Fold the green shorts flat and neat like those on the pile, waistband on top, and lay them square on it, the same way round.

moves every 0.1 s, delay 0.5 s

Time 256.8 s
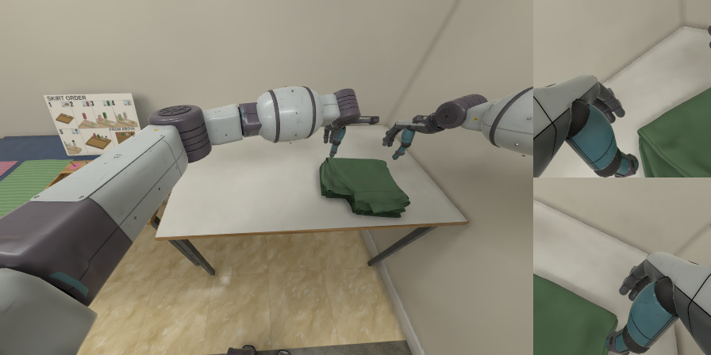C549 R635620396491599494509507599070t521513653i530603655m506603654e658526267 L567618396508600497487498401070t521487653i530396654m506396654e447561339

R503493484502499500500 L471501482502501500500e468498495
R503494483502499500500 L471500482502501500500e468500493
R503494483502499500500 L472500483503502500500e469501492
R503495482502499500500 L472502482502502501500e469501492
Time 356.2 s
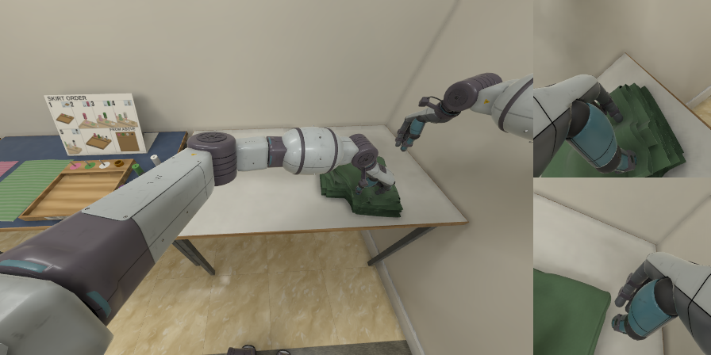C549 R639612393492598480522521595014t522540654i530575655m506575655e658527268 L606645357505599510400505503032t522478653i522406655m509445587e467576333

Lm500500504
Lm500500504
Lt500503501i500497501m500500503
Lt500511501i499489501m500500504
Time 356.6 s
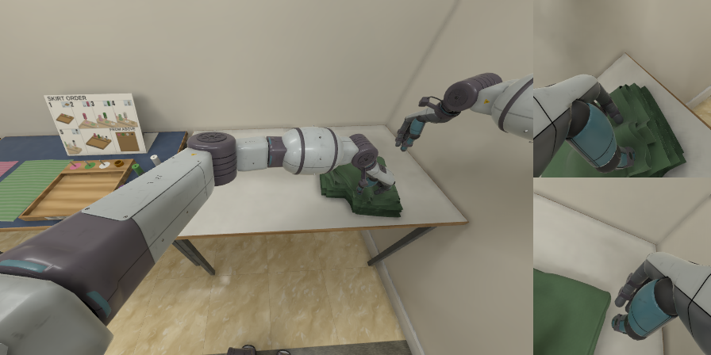C549 R639612393492598480522521595014t522540654i530575655m506575655e658527268 L606645357505599510400505503028t522475653i522409654m509445583e467576333

Lt500518500i499483500m500500505
Lt500517500i500484500m500500505
Lt500514499
Lt500509499i500496500
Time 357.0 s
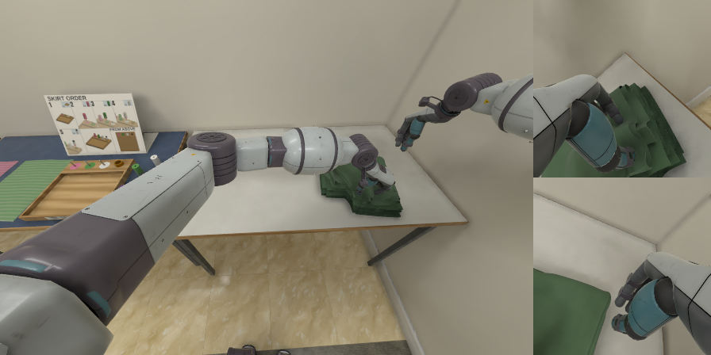C549 R639612393492598480522521595014t522540654i530575655m506575655e658527268 L606645357505599510400505503029t522476653i522408654m509445587e467576333

Lt500507499
hold
Lt500502500
Lt500497500
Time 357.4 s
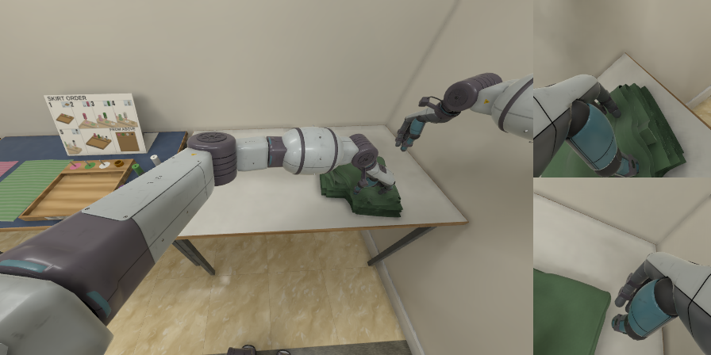C549 R639612393492598480522521595014t522540654i530575655m506575655e658527268 L606645357505599510400505503056t521494654i522390655m509446593e467576333

Lt500491501i500504500m500500498
Lt501487501i501509501m500501496
Lt501488500i501510500
Lt500493500i500505500m500500496
Lm500500496
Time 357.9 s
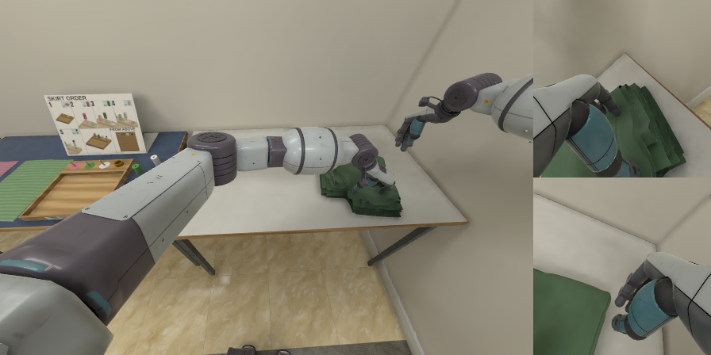C549 R639612393492598480522521595014t522540654i530575655m506575655e658527268 L606645357505599510400505503061t521499653i521389655m509446593e467576333

Lt500497500i500502500m500500496
Lt500498500i500501500m500500497
Lm500499499
Lm500500501
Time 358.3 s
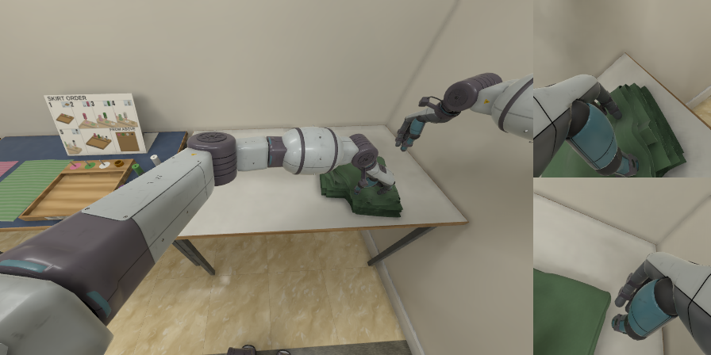C549 R639612393492598480522521595014t522540654i530575655m506575655e658527268 L606645357505599510400505503043t522486653i522398655m509446589e467576333

Lm500500503
Lm500500504
hold
L499500500m500500503
hold
Lm500500502
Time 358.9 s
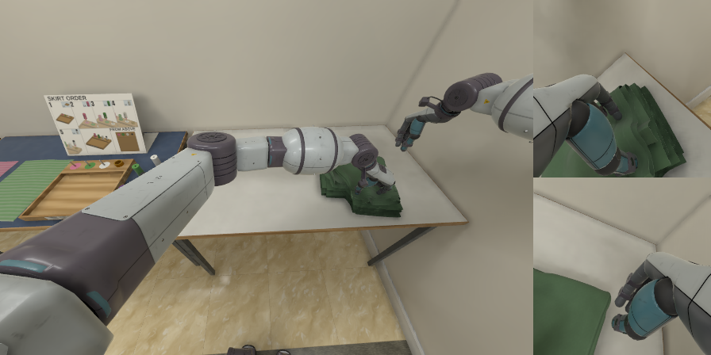C549 R639612393492598480522521595014t522540654i530575655m506575655e658527268 L606645357505599510400505503042t522485653i522399655m509446585e467576333

hold
Lt500501500
Lt500503500i500497500m500500501
Lt499511500i499490500
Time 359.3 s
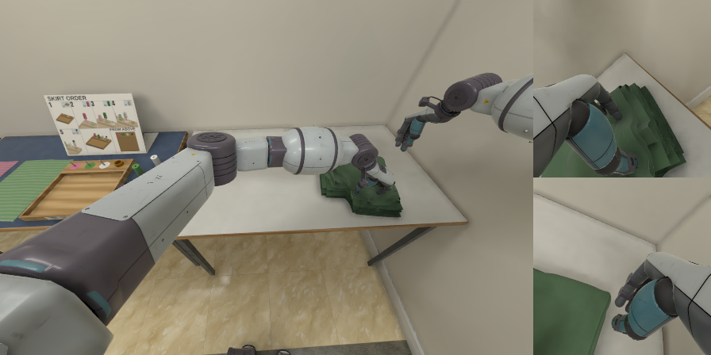C549 R639612393492598480522521595014t522540654i530575655m506575655e658527268 L606645357505599510400505503042t522484653i522399655m509446590e467576333

Lt500518500i500483500m500500502
Lt500517500i500485500
Lt500513499i500491499
Lt500508499
Lt501506499
hold
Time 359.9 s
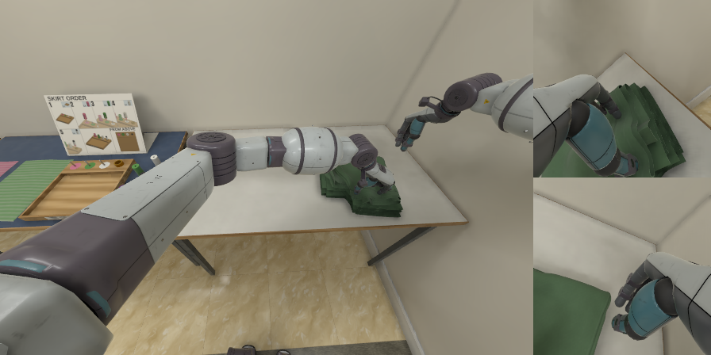C549 R639612393492598480522521595014t522540654i530575655m506575655e658527268 L606645357505599510400505503056t521494654i521388655m509446592e467576333

Lt500501500
hold
Lt500498500
Lt500497501i500502501
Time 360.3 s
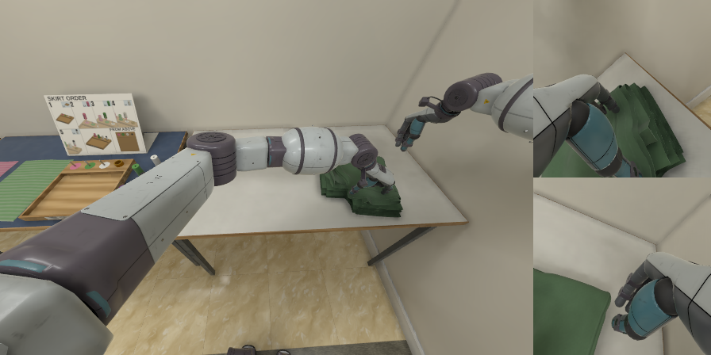C549 R639612393492598480522521595014t522540654i530575655m506575655e658527268 L606645357505599510400505503074t521507653i521380655m509446593e467576333

Lt500493501i500506501m500500498
Lt500491502i501509502m500501496
Lt500489501i501510501
Lt500493501i500506500m500500496
Lt500497500i500501500m500500496
Lm500500496
Lt500502499i500497499m500500496
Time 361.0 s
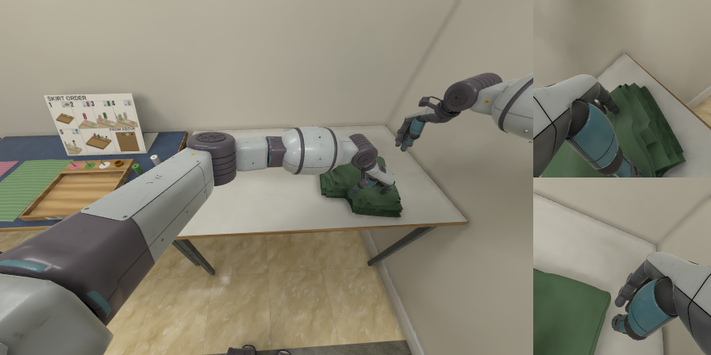C549 R639612393492598480522521595014t522540654i530575655m506575655e658527268 L606645357505599510400505503066t522502654i521385656m509446591e467576333

Lt500503499i500497499
Lt500504499i500496499m500499499
L500500500t500502500i500498500m500499502
L500498500t500501500m500500504
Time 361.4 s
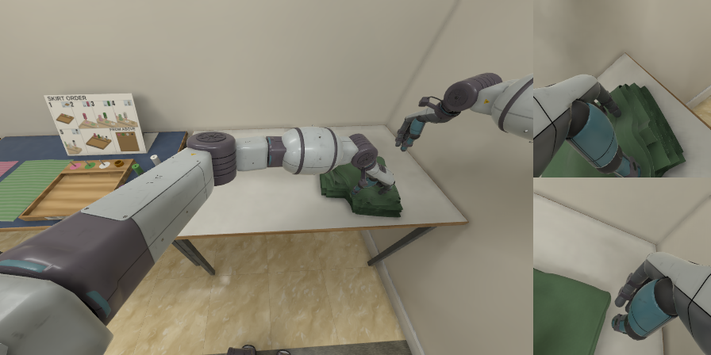C549 R639612393492598480522521595014t522540654i530575655m506575655e658527268 L606645357505599510400505503058t522497655i522390656m509446586e467576333

L500494500m500500504
L500491500m500500504
L500489500t500502499i500496499m500500506
L500488500t500504499i500494499
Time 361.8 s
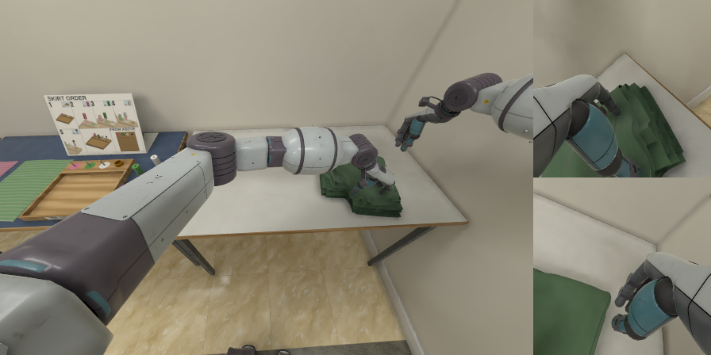C549 R639612393492598480522521595014t522540654i530575655m506575655e658527268 L606645357505599510400505503064t521500654i522386655m509446584e467576333

L497488499500500501500t500504500
L494490497501500502500
L491493496501500503500e494489505
L489496495501500503500e493490505
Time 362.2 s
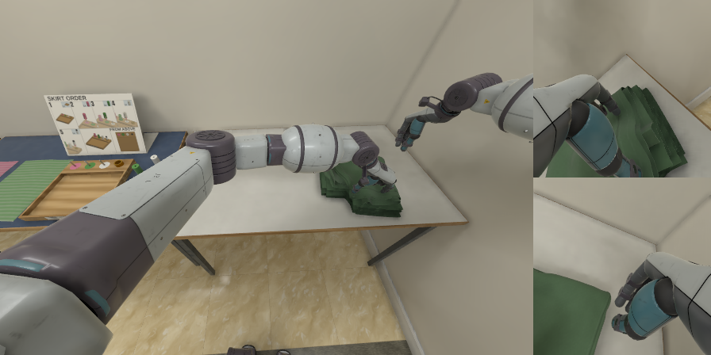C549 R639612393492598480522521595014t522540654i530575655m506575655e658527268 L606641357505599510400505503064t521501653i522385655m509446590e467574334

L488497495501500503500
L488497495501500502500
L488498495501500502500
L488500494501500503500
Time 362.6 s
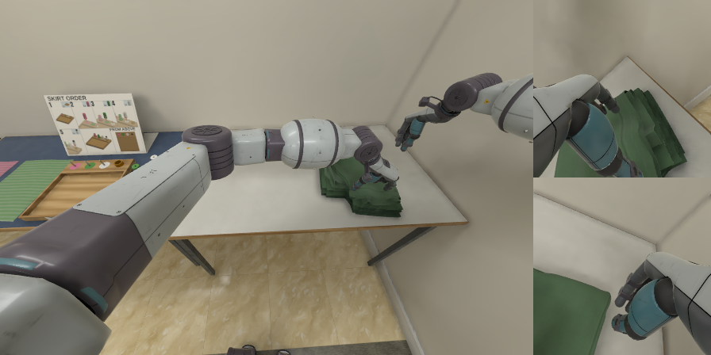C549 R639612393492598480522521595014t522540654i530575655m506575655e658527268 L603637356503599511400502503071t521505653i522380654m509446593e465570335

L488500494501500503500
L488500494501500503500
L488501495501500503500
L488501495501500503500
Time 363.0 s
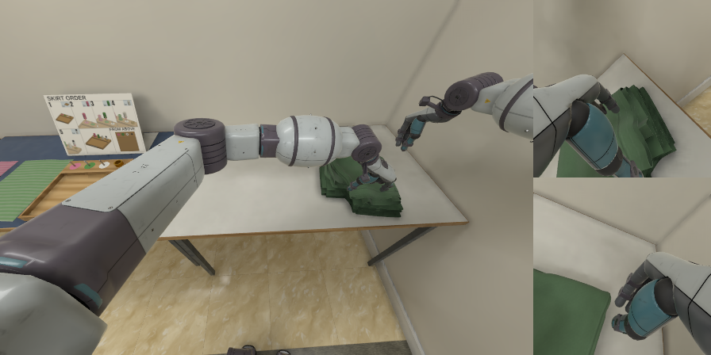C549 R639612393492598480522521595014t522540654i530575655m506575655e658527268 L598635353499599513400499503071t521505653i522380654m509446593e460568337

L488502494501500503500
L488502494501500504500e495493502
L489503495e496493502
L491503496501500503500e496496501
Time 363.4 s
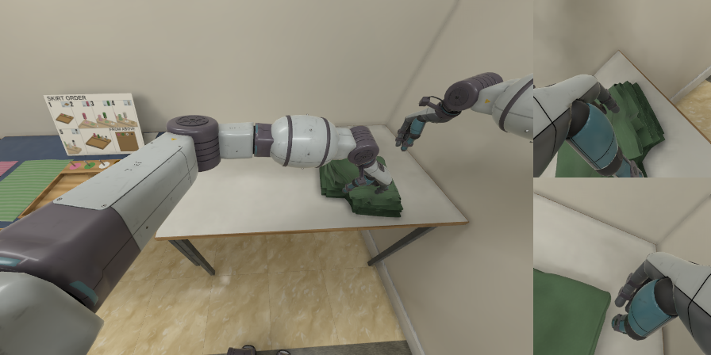C549 R639612393492598480522521595014t522540654i530575655m506575655e658527268 L592636351495599515400495503071t521505653i522380654m509446593e456567337

L493503496e498499500
L496502497
hold
hold
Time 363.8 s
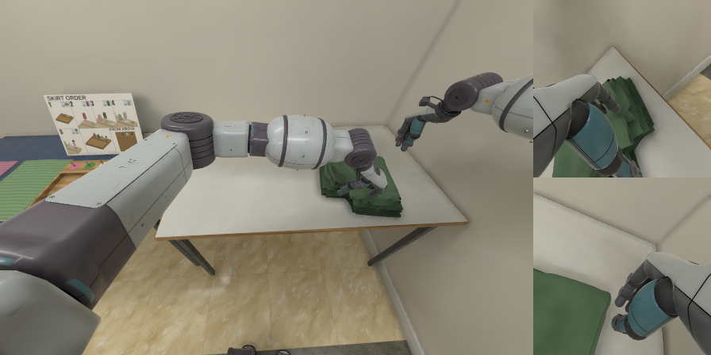C549 R639612393492598480522521595014t522540654i530575655m506575655e658527268 L587637349491598517401490503071t521505653i522380654m509446593e454564338

hold
hold
L500501500
L500502500
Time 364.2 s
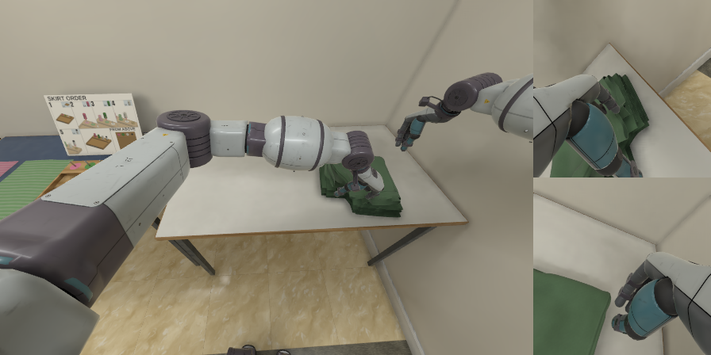C549 R639612393492598480522521595014t522540654i530575655m506575655e658527268 L585638348489598518401488502071t521505653i522380654m509446593e453565338

L500503500
L500504500
L500504500
L500504500
L500504500
L500504500
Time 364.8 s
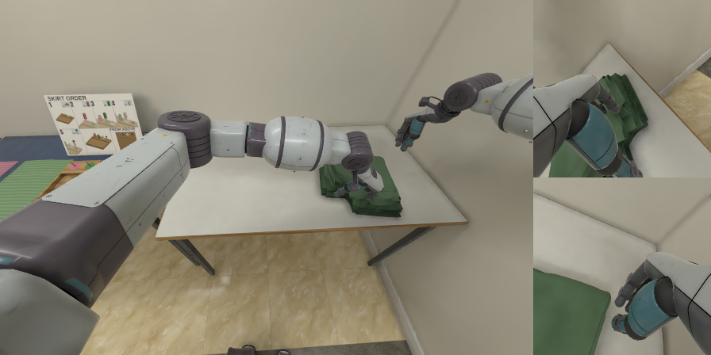C549 R639612393492598480522521595014t522540654i530575655m506575655e658527268 L585638348489598518401488503071t521505653i522380654m509446593e453565338

L500504500
L499504500
L499505500
L499504500
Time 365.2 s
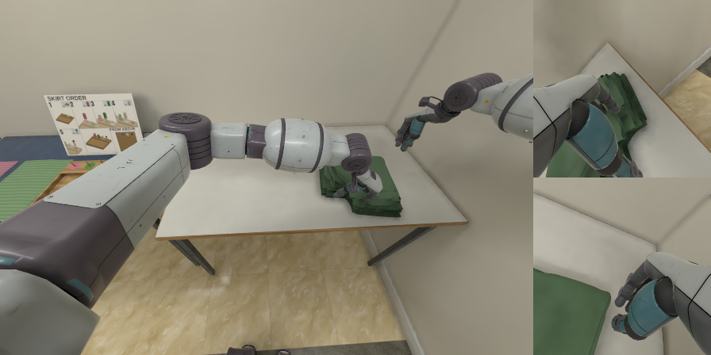C549 R639612393492598480522521595014t522540654i530575655m506575655e658527268 L585640348489598517401488503071t521505653i522380654m509446593e453566338

L499504499i499499500
L498503500
L497503500
L496501500
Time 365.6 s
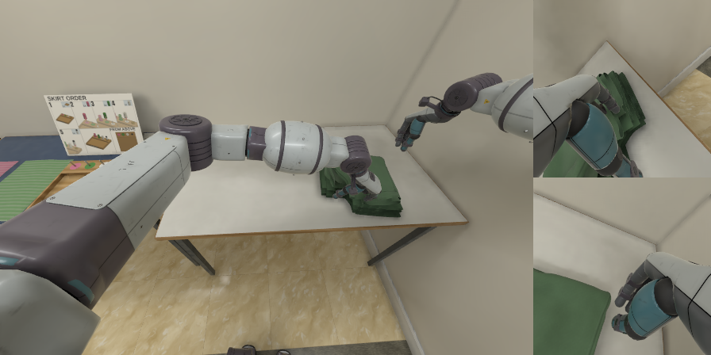C549 R639612393492598480522521595014t522540654i530575655m506575655e658527268 L585642348489598518401488503071t521505653i522380654m509446593e453567337

L496500500
L496500501i501501501
L495500501500500501500
L495501500
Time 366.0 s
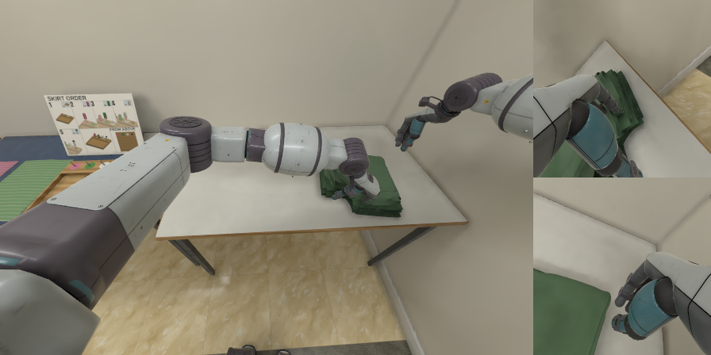C549 R639612393492598480522521595014t522540654i530575655m506575655e658527268 L584643348489598518401488503072t521505653i521379654m509446593e452568337

L496500500i500502500
L496500500
L496500500
L497500500
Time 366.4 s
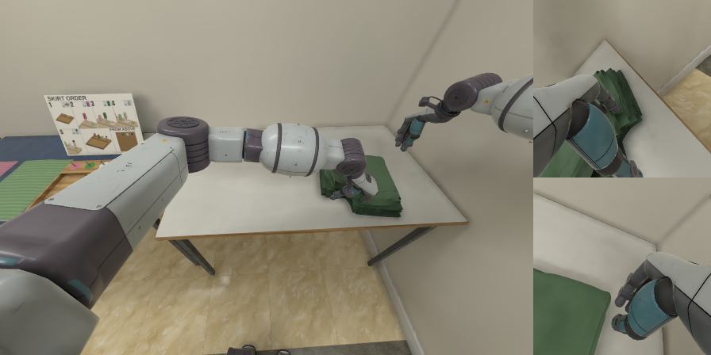C549 R639612393492598480522521595014t522540654i530575655m506575655e658527268 L582644348489598518401488503072t521505653i521379655m509446593e450568337

L497500500
Li500499500
L498500500
hold
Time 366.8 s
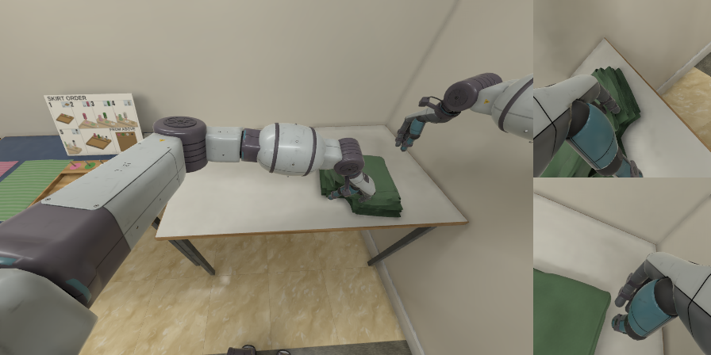C549 R639612393492598480522521595014t522540654i530575655m506575655e658527268 L580644348488598518401488503071t521505653i521381655m509446593e448568337

hold
hold
L500499500
L500497500
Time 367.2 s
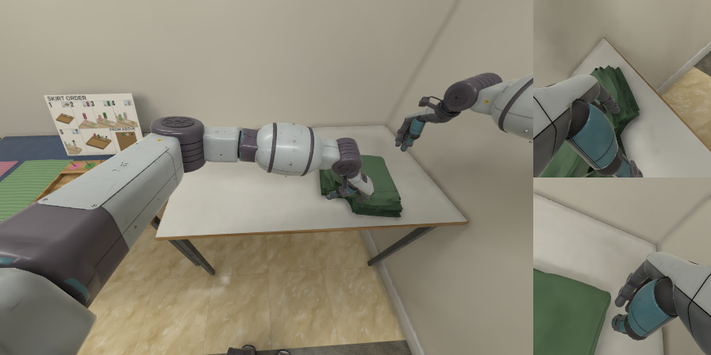C549 R639612393492598480522521595014t522540654i530575655m506575655e658527268 L579644348488598518401488503071t521505653i521380655m509446593e447568337

L500494499
L500491498
L500490498e499491503
L500490498
L500493498
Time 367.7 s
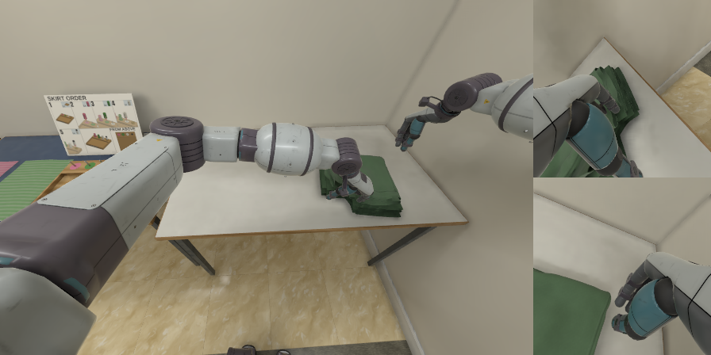C549 R639612393492598480522521595014t522540654i530575655m506575655e658527268 L579643348488598518401488503071t521505653i521379655m509446593e447568337

L500495499
hold
hold
hold
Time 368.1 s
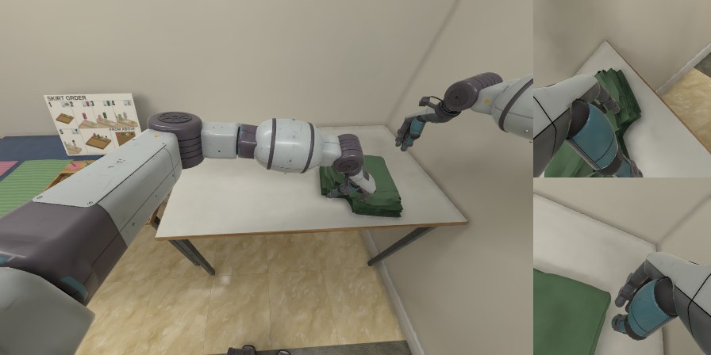C549 R639612393492598480522521595014t522540654i530575655m506575655e658527268 L579638347488598518401488503071t521505653i521380655m509446593e447564338

R500499500t500497500i500503500m500503500 L497498500500499499500
Rt500494500i500506500m500507500 L493496501500498498500
R499497500t500491500i500509500m500510500 L487493501499496497500
R498496500t500489500i500510500m500511500 L482490501499495496500
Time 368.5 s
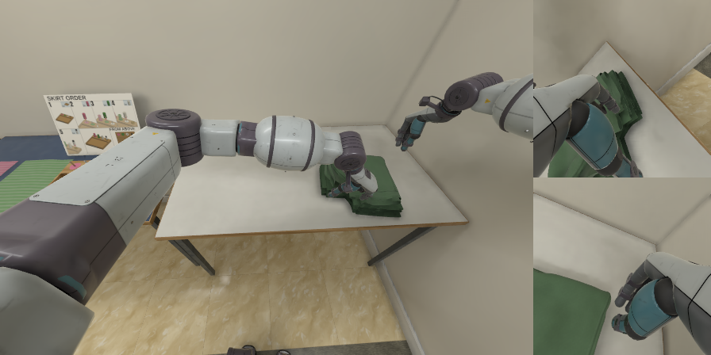C549 R639612393492598480522521595014t522540654i530575655m506575655e658526268 L579637346488598518401488503071t521505653i521380655m509446593e447564338

R498495500t500489500i500511500m500511500 L477487502499493495500
R497494500501501500500t500489500i500511500m500511500 L474486502498492494500
R497494500t500489500i500511500m500511500 L474488503498492494500e464500495
R498494500t500488500i500511500m500511500 L475490504498492494500
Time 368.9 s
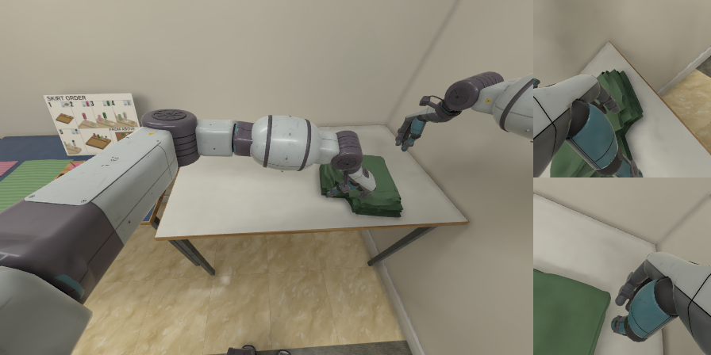C549 R639611393492598480522521595026t521535654i530581655m506581654e658526268 L576636346490598517400490499071t521505653i521380655m509446593e442564338

R499494500500501500500t500488500i500511500m500511500 L475492505499492494500
R499495500t500489500i500511500m500510500 L475496505499491495500
R498494500t500489500i500511500m500511500 L476497506499491494500
R498494500501501500500 L477497506499492494500
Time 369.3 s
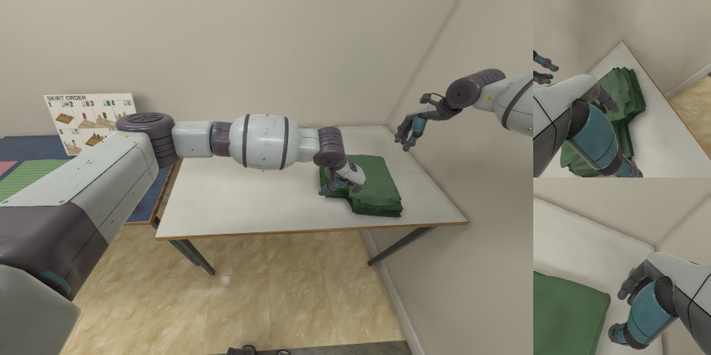C549 R638609393492598481523520595054t521521654i530595655m506596655e658526267 L566630347497599514401499488071t521505653i521380655m509446593e427565336

R498494500m500504500 L478497505499492494500
R498494500 L479497505500492494500e472507487
R498495500500501500500 L478499505500492494500e472507486
R498495500 L478499505500492494500
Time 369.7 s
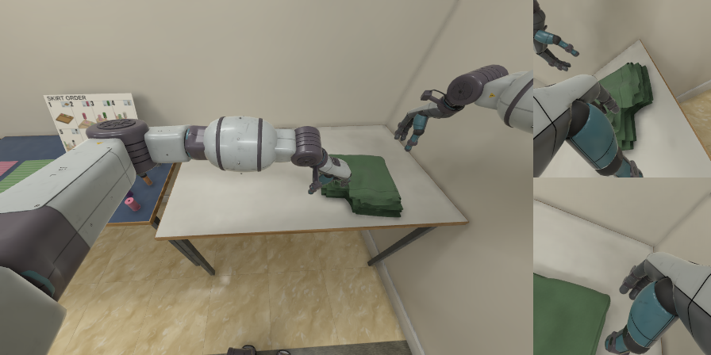C549 R637606393492598482524520595082t521507654i530610655m506609655e658525267 L555627350504599513403508475071t521505653i521380655m509446593e413568332

R498495500 L478499505500492494500
R498494500e499493500 L477499505500492494500
R499494500500501499500e499494500 L477500506500491494500
R498494500e500498499 L477501506500491494500
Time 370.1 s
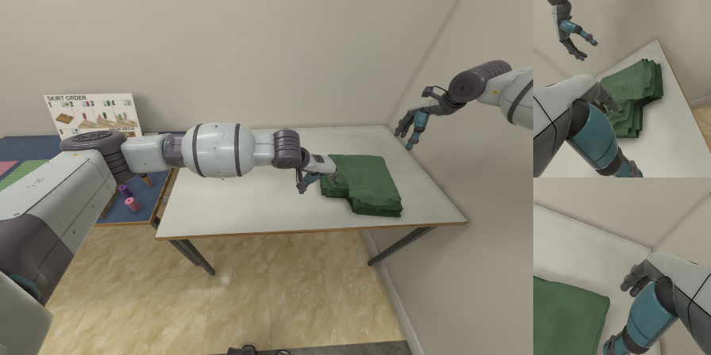C549 R636604393491598483525519595090t521503654i530613655m506613655e658524266 L546626352512598513408516463071t521505653i521380655m509446593e400572326

R498496500500501500500e500498499 L476502507501492494500
R499495500 L476504508501492494500
R498493500501501500500 L476504511501491495500
R498495500 L476507511501491495500
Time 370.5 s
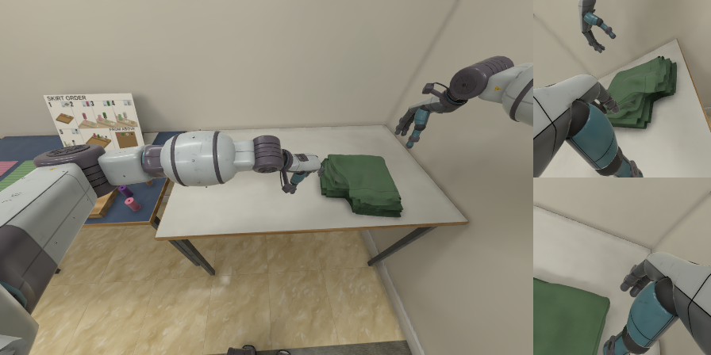C549 R636601393492598483526518595090t521503654i530613655m506613655e658522266 L536626354520597514416524452071t521505653i521380655m509446593e389577318

R499495500 L478507511501492495500
R499495500 L481507510501493496500
R499497501500501500500 L487505507501495497500
R499499500 L493503504501497498500
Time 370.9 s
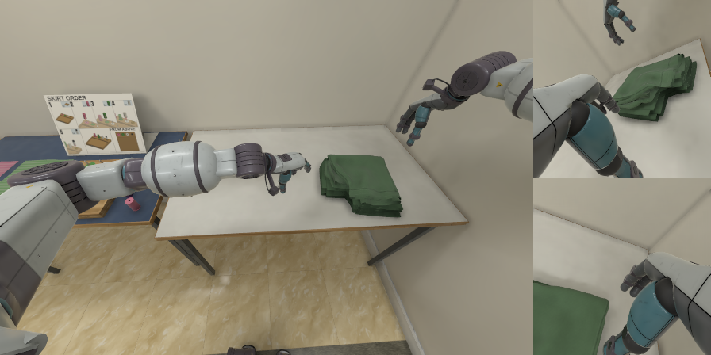C549 R635599393492598484528518594090t521503654i530613655m506613655e658521266 L526627358526595518425532442071t521505653i521380655m509446593e379582309

R500499500 L497502502e497499498
hold
hold
hold
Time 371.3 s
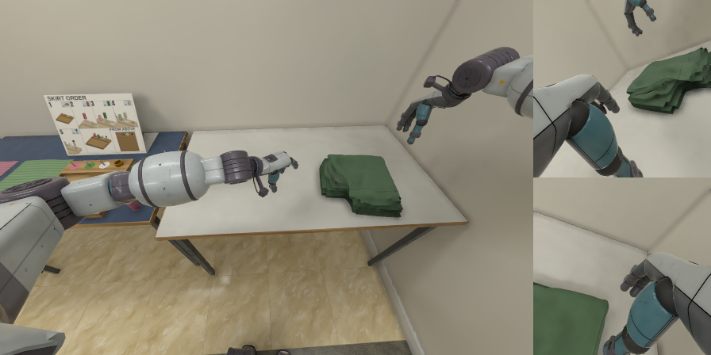C549 R634597393492598484528517594090t521503654i530613655m506613655e658521266 L518629363530593522434537435071t521505653i521380655m509446593e373586301

hold
hold
hold
hold
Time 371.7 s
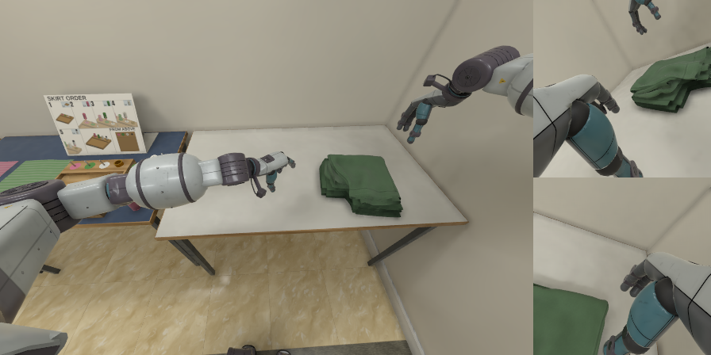C549 R634597393492598484529517594090t521503654i530613655m506613655e658521266 L517629363530592523435538434071t521505653i521380655m509446593e372586301

hold
hold
hold
hold
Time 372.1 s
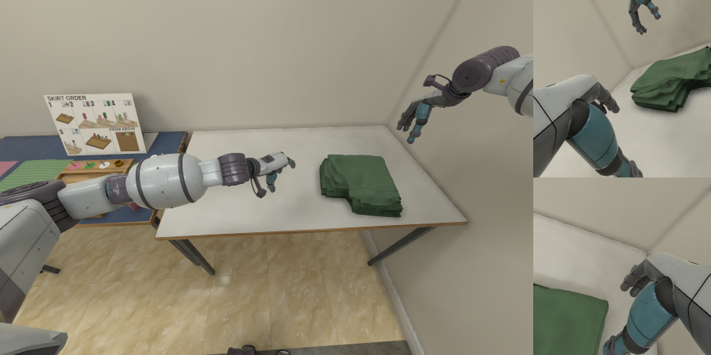C549 R634597393492598484529518594090t521503654i530613655m506613655e658521266 L517629363530592523435538434071t521505653i521380655m509446593e372586301

hold
hold
hold
hold
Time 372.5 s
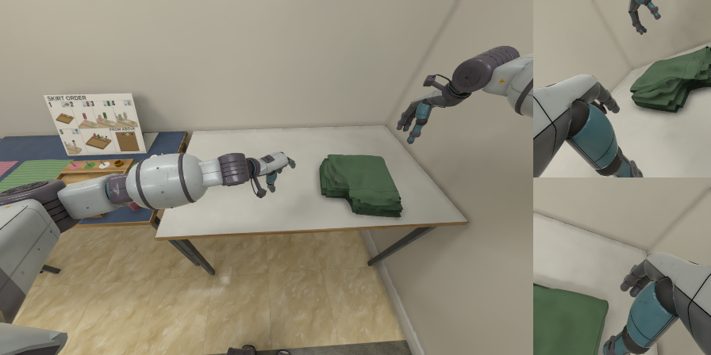C549 R634597393492598484529518594090t521503654i530613655m506613655e658521266 L517629363530592523435538434071t521505653i521380655m509446593e372586301

done
